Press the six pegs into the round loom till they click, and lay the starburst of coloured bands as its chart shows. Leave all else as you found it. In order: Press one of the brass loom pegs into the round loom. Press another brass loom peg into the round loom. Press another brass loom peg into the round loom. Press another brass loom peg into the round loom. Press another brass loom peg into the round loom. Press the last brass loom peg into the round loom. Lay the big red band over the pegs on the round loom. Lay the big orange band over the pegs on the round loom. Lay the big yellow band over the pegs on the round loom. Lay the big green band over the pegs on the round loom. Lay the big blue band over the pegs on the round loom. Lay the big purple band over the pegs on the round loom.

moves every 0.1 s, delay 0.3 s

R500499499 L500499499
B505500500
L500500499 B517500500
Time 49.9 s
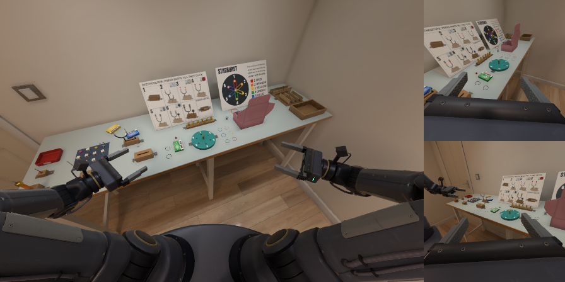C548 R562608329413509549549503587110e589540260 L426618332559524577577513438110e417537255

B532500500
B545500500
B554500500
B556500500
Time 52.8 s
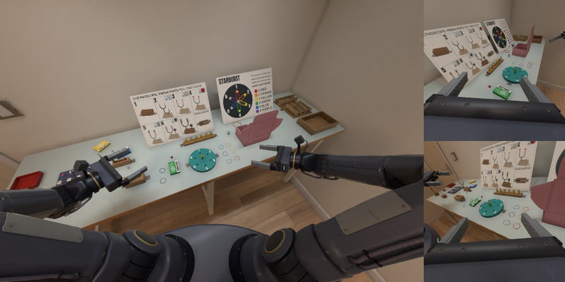C548 R547628343417536543552520583110e593544269 L426618332559524577577512438110e417537255

R469525516491506488500e497508524
R468522515493508488500e495508525
R468519514495509489500e492508526
R469516511497509489500e490508526
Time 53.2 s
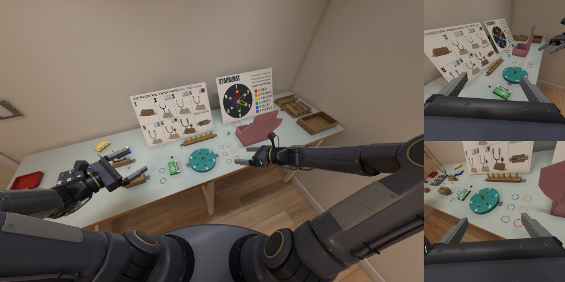C548 R534641351427555541561525575110e595548279 L427618332559524577577512438110e417537255

R471511509498510490500e488507525
R471506508500510491500e486507524
R472503507502510492500e485507523
R474500505503510494500e484507522
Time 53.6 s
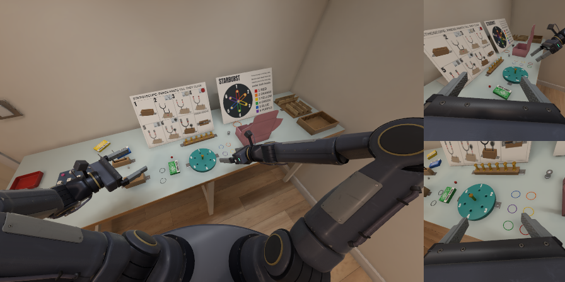C548 R520648357443569545573519565110e592552290 L427618331559524577577512438110e418537254

R476497503504510495500
R478495501505509496500
R480494499505509497500
R482493498505508498500
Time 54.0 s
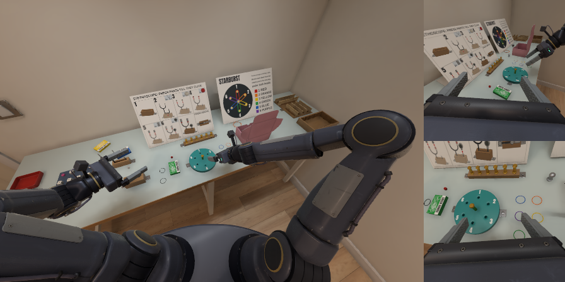C548 R508650360457573554584510554110e585555300 L427618331559524577577512438110e418537254

R485492498505506499500
R488492498504505499500e489505509
R491494498503505499500
R493495498503503500500
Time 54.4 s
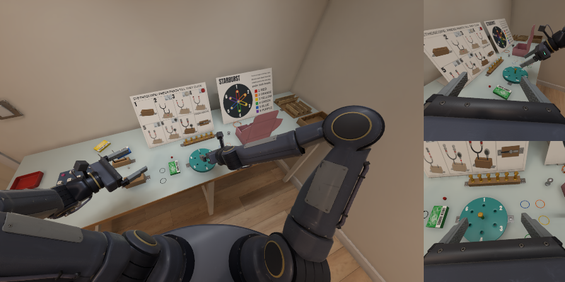C548 R499647360468570564590503543110e578557307 L427618331559524577577512438110e417537254

R496496498502502500500
R499498498
hold
hold
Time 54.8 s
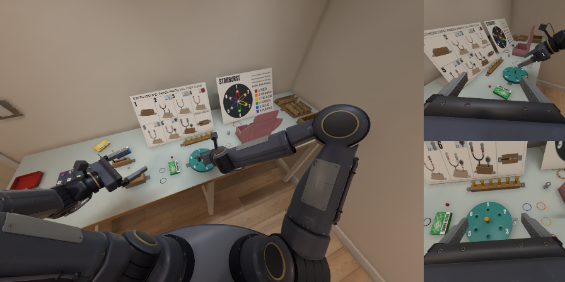C548 R495645360472567568593500538110e573558310 L427618331559524577577512438110e418537254

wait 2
R501499499
R502499498
hold
R501499499
hold
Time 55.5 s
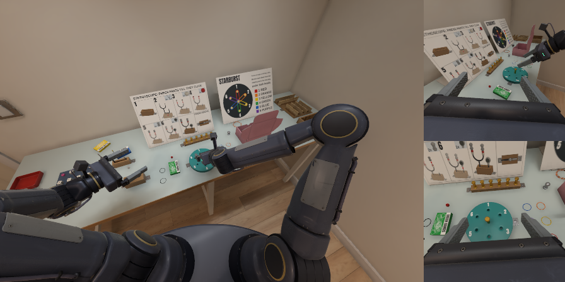C548 R495645360473567569593500537110e573558310 L427618331559524577577512438110e418537254

R500499500500500500460
R501500505500500501460
R502502514501500501460
R504503525
R505504535
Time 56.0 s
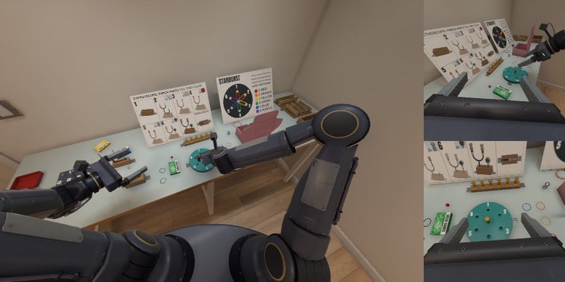C548 R495645360472567569593500537110e573557310 L427618331559524577577512438110e418537254

R505505541501500500460
R506506545501500500460
R506507548501500501460
R506506548501500501460
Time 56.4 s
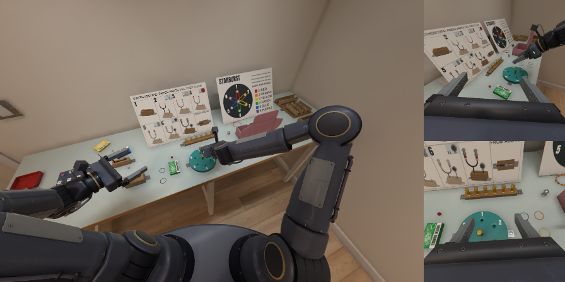C548 R497646372472567569593500537075e574560313 L427618331559524577577512438110e418537254

R505505543501500501460
R504504538502500500473
R504503530
R503502521e498511508
